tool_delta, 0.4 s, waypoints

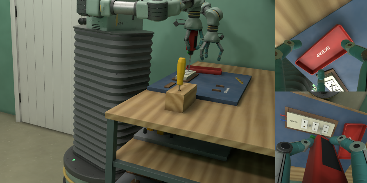R 295 202 1644, 2 100 2, 64 -3 76, 39, tips 0 -25 145, 26 14 146, -25 14 146. L 433 277 1801, 0 100 0, 91 0 -42, 93, tips 0 55 147, 47 -27 147, -47 -27 147. Base. Camera 1180, 2 27 96, 100 -6 0

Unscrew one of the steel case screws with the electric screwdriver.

R500500510500501500485t500526486i463480476m536480476 L500500500500500500499t500500500i500500500m500500500 B500500500
